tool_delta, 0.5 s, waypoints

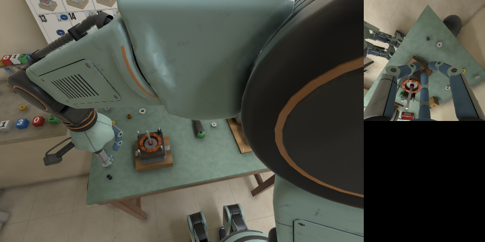R -202 430 204, 1 100 0, -38 0 93, 21, tips 0 -18 147, 16 9 147, -16 9 147. Base. Camera 571, 0 81 59, 100 0 0

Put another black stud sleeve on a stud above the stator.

R549487587501501502501t500500500i500500500m500500500
